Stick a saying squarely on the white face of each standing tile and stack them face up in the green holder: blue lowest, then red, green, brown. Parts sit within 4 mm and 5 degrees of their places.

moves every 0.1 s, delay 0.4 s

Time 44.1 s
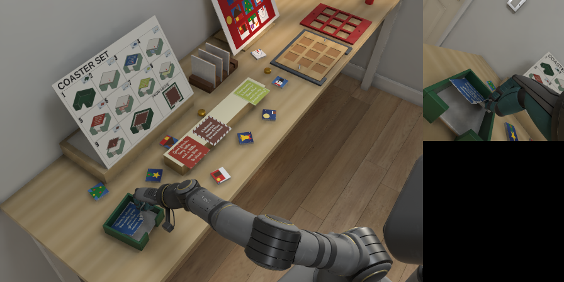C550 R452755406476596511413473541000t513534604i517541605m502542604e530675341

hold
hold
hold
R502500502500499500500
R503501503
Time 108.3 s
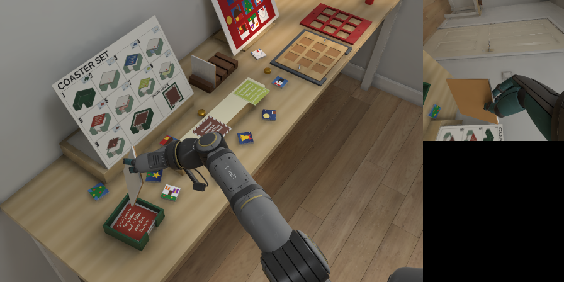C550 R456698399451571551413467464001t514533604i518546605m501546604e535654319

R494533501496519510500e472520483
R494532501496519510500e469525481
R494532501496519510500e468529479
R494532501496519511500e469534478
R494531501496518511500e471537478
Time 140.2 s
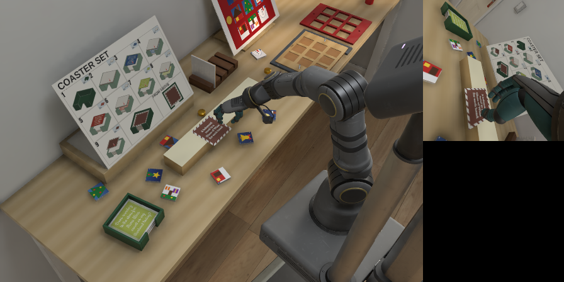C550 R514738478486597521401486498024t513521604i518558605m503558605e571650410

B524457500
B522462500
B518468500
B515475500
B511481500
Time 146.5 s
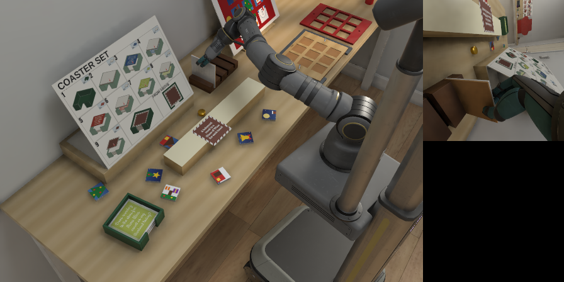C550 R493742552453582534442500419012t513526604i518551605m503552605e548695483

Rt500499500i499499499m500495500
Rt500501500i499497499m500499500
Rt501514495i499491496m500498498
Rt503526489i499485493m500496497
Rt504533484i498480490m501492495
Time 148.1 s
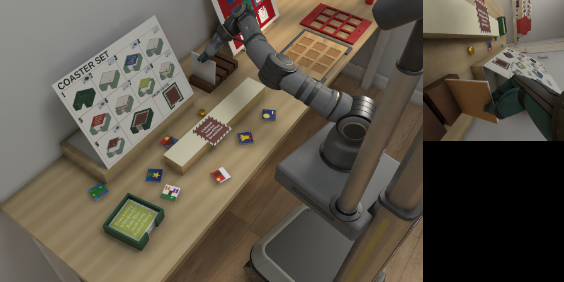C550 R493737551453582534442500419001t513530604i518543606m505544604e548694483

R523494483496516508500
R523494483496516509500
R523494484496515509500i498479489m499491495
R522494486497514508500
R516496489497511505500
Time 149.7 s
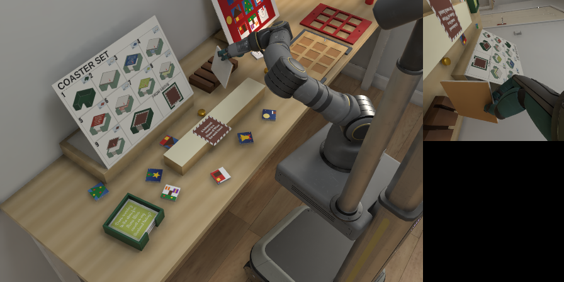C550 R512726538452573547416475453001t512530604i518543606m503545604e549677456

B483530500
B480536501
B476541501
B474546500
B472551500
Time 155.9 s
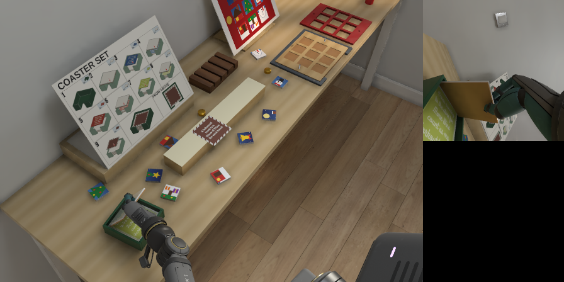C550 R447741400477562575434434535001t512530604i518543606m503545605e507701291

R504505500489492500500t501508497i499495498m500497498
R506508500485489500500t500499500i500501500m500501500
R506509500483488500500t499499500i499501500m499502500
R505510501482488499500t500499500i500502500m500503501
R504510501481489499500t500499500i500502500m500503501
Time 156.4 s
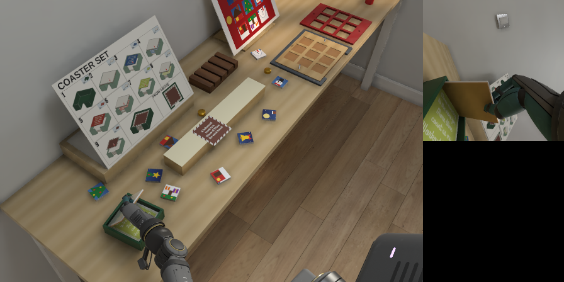C550 R447742400475564573433435535001t512530604i519544606m504545605e507702290

R504510501482490499500t500496499i500507499m500506500
R504510501483491499500t501490499i500515499m500511500
R504510501485492498500t501483499i499516499m500515500
R503510501487493498500t501481499i500515500m500514501e504489526
R503510501489495497500t501484499
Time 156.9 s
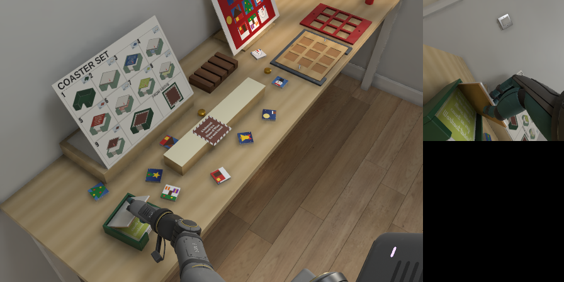C550 R449747399465581548426445539008t512526605i518547606m503548605e509679307

R503511501490496497500t500490499i500504500
R503511501491497497500
R504510501493498497500t500500501
R504509499495499498500t500503501
R505508498t500505501
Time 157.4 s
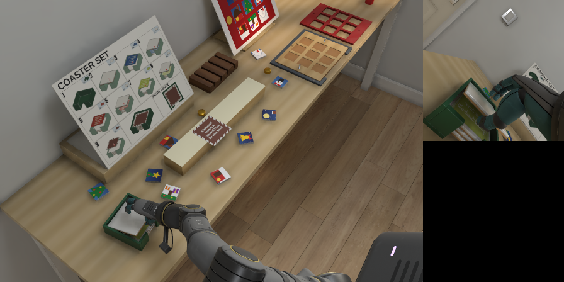C550 R450753398464590526420456541047t513505603i518565605m503565606e511672321

R506507498t500507500
R507505498t500507500
R509501496t500507500
R511496495501500502500
R514484494504500507500
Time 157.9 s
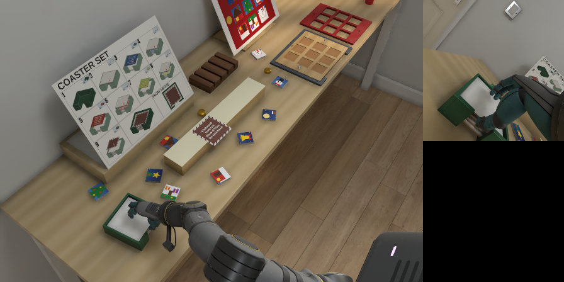C550 R452757397466593517418462542048t513505604i518566605m503565606e511671326

R517474492506500511500
R518469492507500514500e514486488
R516472493506500513500e512489490
R510482496504500509500
R505492498
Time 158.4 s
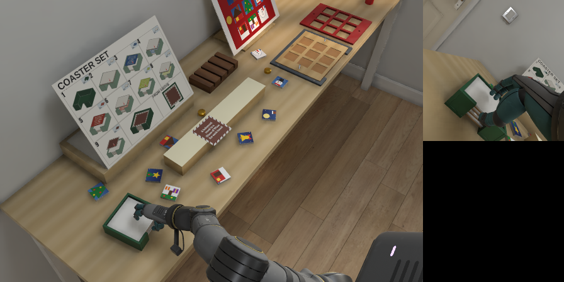C550 R457755395461590520420457541040t513513604i518566605m503565606e513670325

R501498500
hold
hold
hold
R511500516500501500500t499502501i500497500m500496500
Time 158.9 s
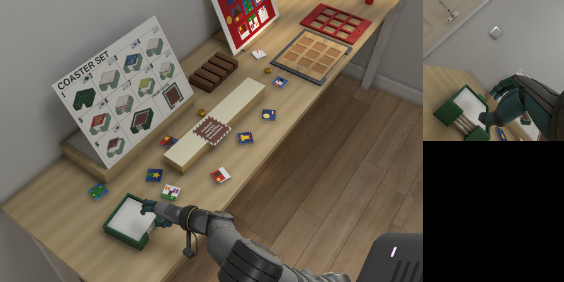C550 R462745392449582526427443538040t513513604i518566605m503565606e518665321

R522500532t499504500i500495500m500494499
R531499545500502500500e492508528
R534499549500503500500t500505500i500495500m500496500e492511531
R535500550500504500500t500504500e493513533
R536500551500504500500t501506499i500496499m500498499e495514535
R536499551500503500500t500501500i500499500m501500500e498515537
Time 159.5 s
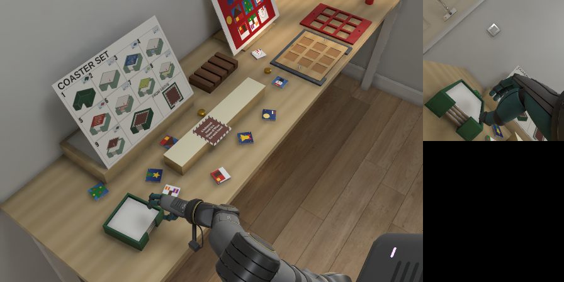C550 R466745400449582527428443538034t513515604i518563605m503561605e517665324

R535499550500503500500t500505499i500496499m500498499e500516538
R535499550500503500500t501512497i500492498m500496499e503516538
R535500550500503500500t500502500i500499500m500499500e506517538
R535500550501504500500t500496501i500504501m500502501e509519538
R535500550501504500500e512519537
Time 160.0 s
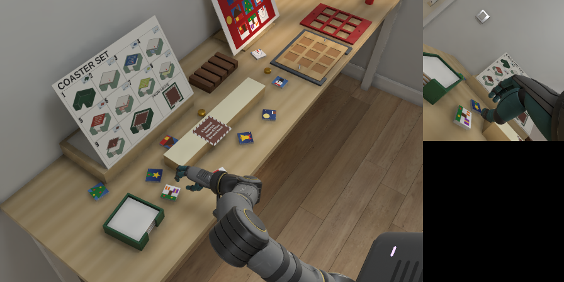C550 R483745423451582529430443542025t513520604i518558605m503558605e514671340

R535499549500504500500e515520537
R535499550500504500500e518521537
R535499550e521522536
R535499549501503500500e525523535
R535500549501504500500e529523533
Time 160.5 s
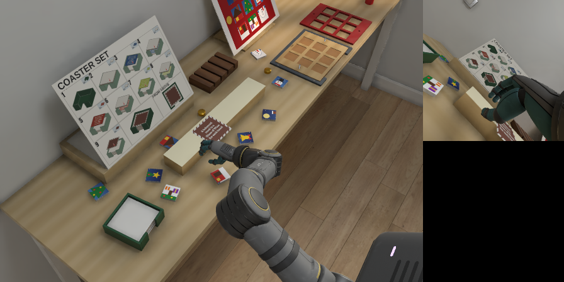C550 R499745447452582532432443545025t513521604i518558605m503558605e517680358

R532503546501504500500e530525530
R522510536
R510517523500502501500
R502514511
hold
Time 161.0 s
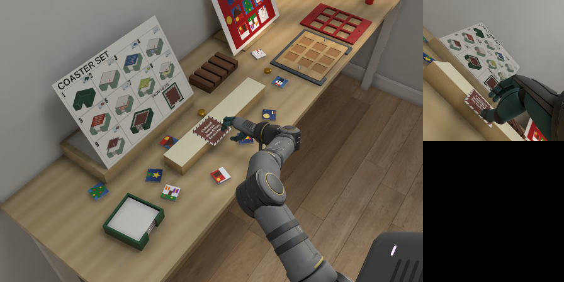C550 R516745470454582534434443549026t513520604i518559605m503559605e528690375

hold
hold
hold
hold
hold
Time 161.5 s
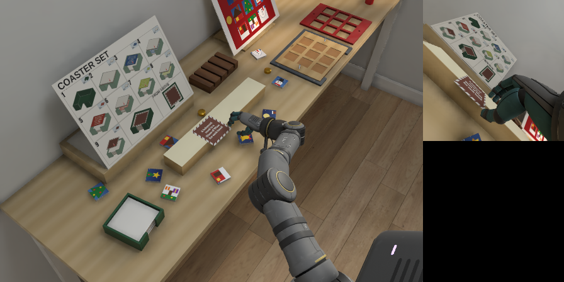C550 R520750478454582535435443550026t513520604i518559605m503559605e536699383

hold
R496509502
R492517505
R488518509500500499500
R485511511
R484504512
R485499511
R490493507
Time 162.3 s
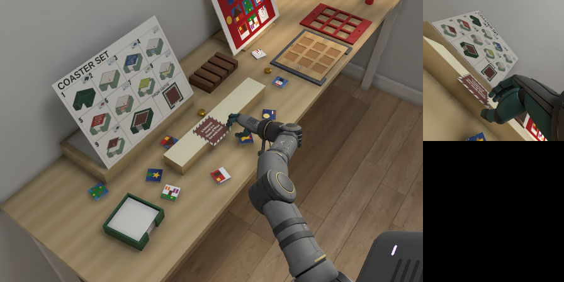C550 R518754479454582535435443550026t513520604i518559605m503559605e536701383

R496489503
R500491500501500500500
hold
R500499500
hold
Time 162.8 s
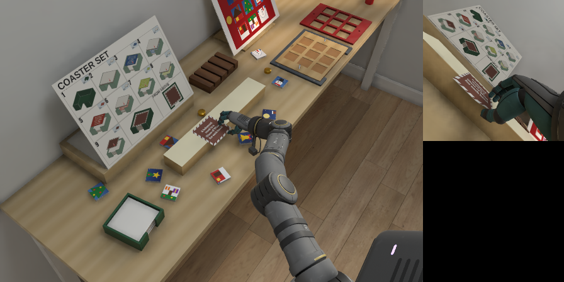C550 R512755484455582535435443550026t513520604i518559605m503559605e538705385

hold
Rt500503500i500498500m500497500
Rt500505500i500495500m500495500
Rm500495500
Rt500504500i500495500m500495500
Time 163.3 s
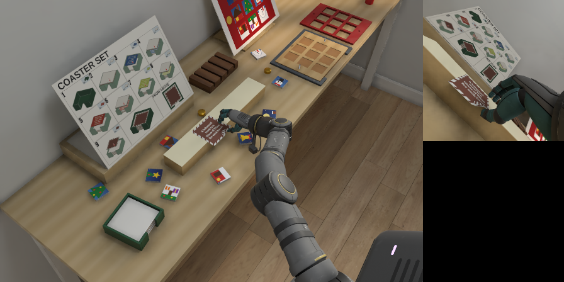C550 R512753484455582535435443550026t513520604i518559605m503559605e538704384

Rt500504500i500495500m500495500
Ri500495500m500495500
Rt500504500i500495500m500494500
Rt500504500i500495500m500494500
Rt499504500i500495500m500494500
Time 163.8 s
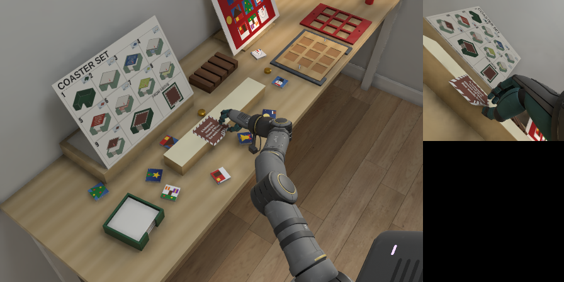C550 R512753484455582535435443550016t513525604i518554605m503553605e538704384

Rt499504500i500495500m500494500
Rt500504500i500495500
Rt500504500i500496500
Rt501505498i500496498m500497498
Rt502516494i499490495m501493496
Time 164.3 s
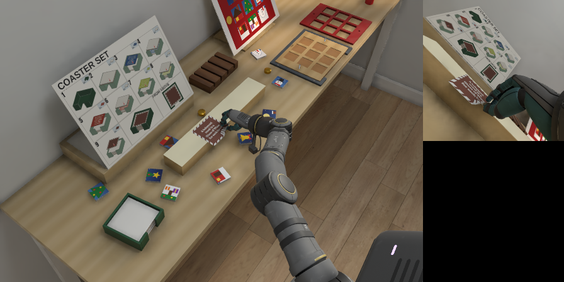C550 R512753484455582535435443550003t513530604i518546606m503545606e538704384

Rt503525487i498484491m501490494
Rt504528485i498482490m501489494
Rm500488493
hold
hold
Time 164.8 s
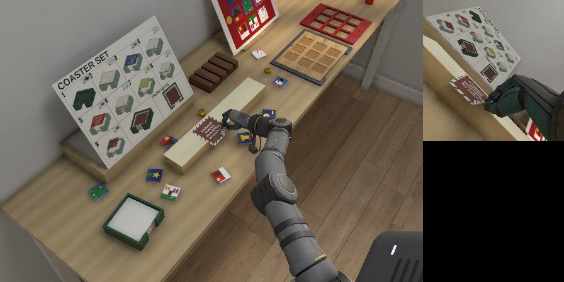C550 R512753484455582535435443550000t513533604i517542605m504542605e538704384

R499498498505500496500
R497497496510500492500
R495495494514500489500
R494495494516500488500e477492486
R494497493517500487500
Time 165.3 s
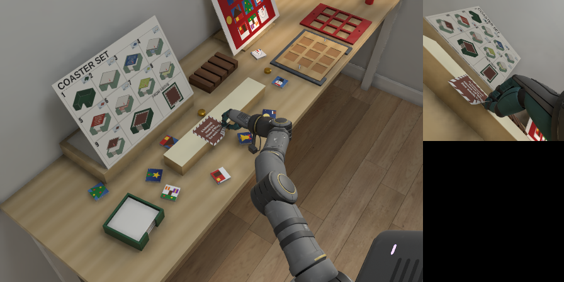C550 R512753484455582536435443550000t513534604i518542605m505542605e538704384

R495498493517500487500
R495498493516500487500
R494499493516500487500
R494500492516500487500
R495501492517500487500
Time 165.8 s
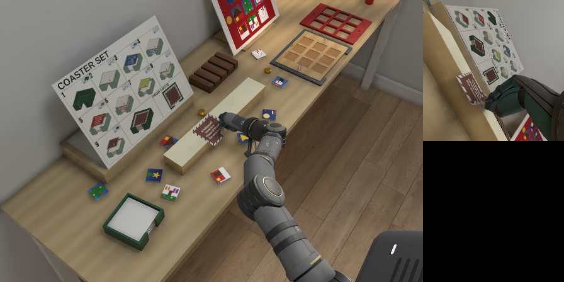C550 R511752483470578555425445536000t513534604i518541605m505542605e529701380

R495502492516500487500
R495503492516500487500
R495503493515500488500e484509486
R496503493513500490500e486511488
R498503495508500493500i498484492m499487493
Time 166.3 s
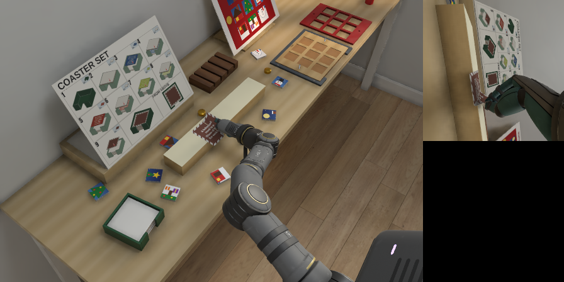C550 R509751481485565575414454522000t513534604i518541604m505542605e521700373

R499500497
R499494498
R498487499
R496482499
R495479500499500501500
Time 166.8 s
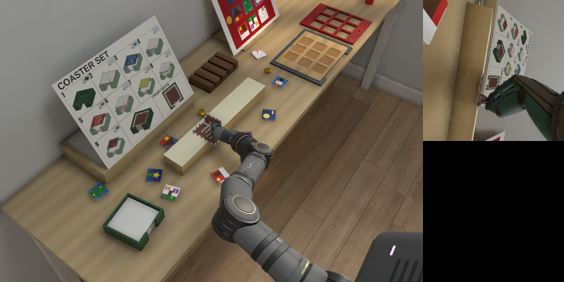C550 R507752479494550586407465514000t512534604i518541605m505543606e515703368

R495477500497500503500
R496474500493501505500
R498476501488501507500
R501480503484501510500
R502483504482501511500
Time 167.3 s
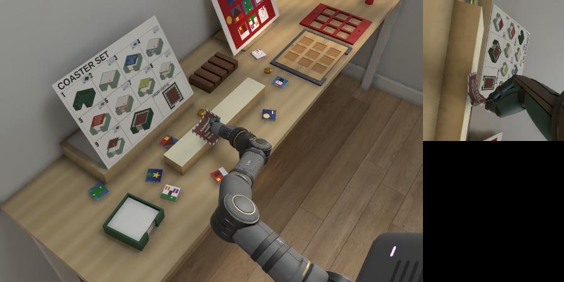C550 R506745479494551586408465514000t512535604i518541605m504542606e514700366

R503485504482501512500e514489509
R503485504482501512500t506526486
R503486504482501512500
R503486503481501512500
R502486503481500512500
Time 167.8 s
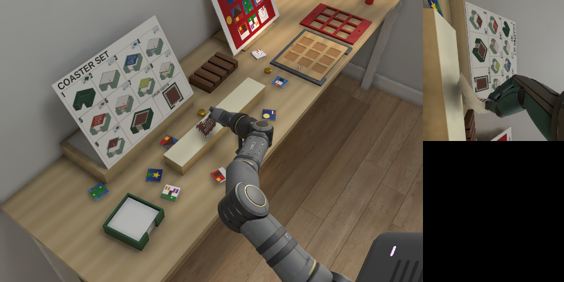C550 R505736479487567573413456525000t512535604i518541605m504542606e518691367

R502486504482500512500
R503487504482501511500
R503488504482501511500
R502488503484501510500
R502492502490501507500
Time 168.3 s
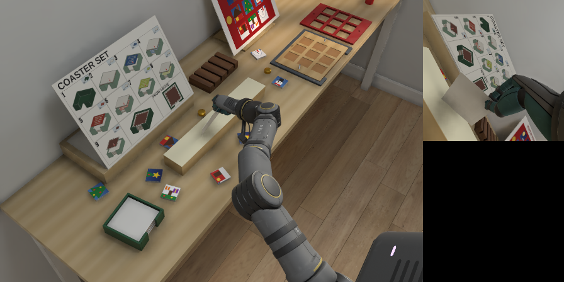C550 R506730480473582551423450540000t513534604i518541605m504541605e526687372

hold
hold
hold
R488501486500498501500
R476502472
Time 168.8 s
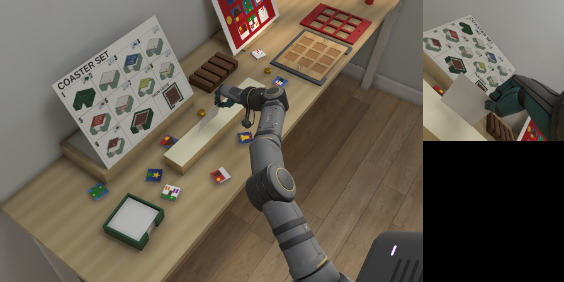C550 R506725481461587531431450553000t513534604i518541605m504541605e533688378

R465503459500497500500e470480468
R463503455500496499500e471481465
R462503454e475481463
R462503454499496500500e480481463
R462504453499496500500e484483464
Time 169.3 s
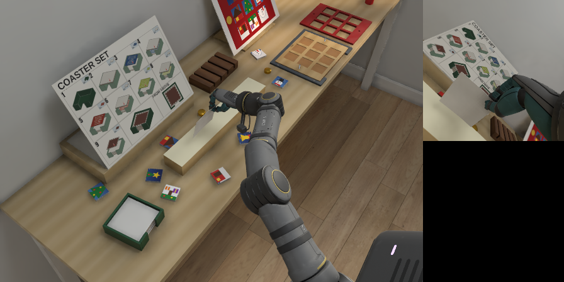C550 R501726474460586531431449552000t513534604i518541605m504541605e530685374

R462504454499496500500e487484464
R462503454500496500500e490486465
R462503454500496500500e492487466
R462503454499496500500e495488466
R462503454499496500500e496490468
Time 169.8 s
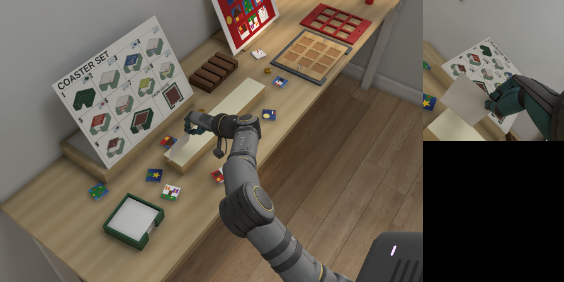C550 R483727452458586528428450548000t513534604i518541605m504541605e519676357

R462504454499496500500e498492469
R462504454500496500500e499493470
R463504455500496500500e499494472
R465504457500496500500e499496474
R472509466e497501481
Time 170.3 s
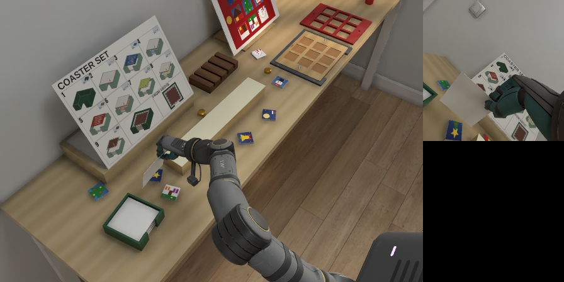C550 R464729431456586525425449543000t513534604i518541605m504541605e515670341

R481513477499498500500e495505488
R491511489
hold
R500501500500500500500
hold
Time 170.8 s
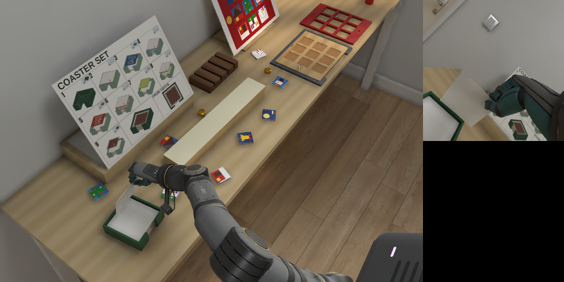C550 R448732411455586523423449539000t513534604i518542605m504541605e514668328

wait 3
R501500502
Rt504526486m501488492
hold
hold
R499509498500498500500
R499517496500496500500
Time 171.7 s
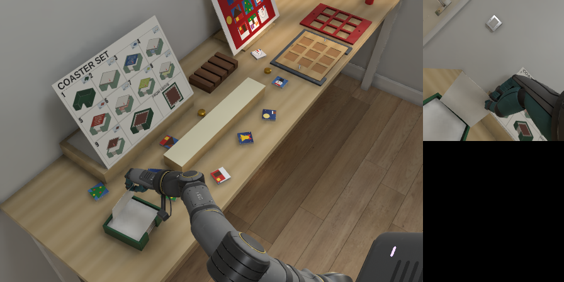C550 R447734409455587523423450539000t513534604i518542605m504541605e513670327

R503521495499496498500
R509518496498498495500
R512517495496500491500
R511516495494500488500
R509517496493500485500m501489493e500500502
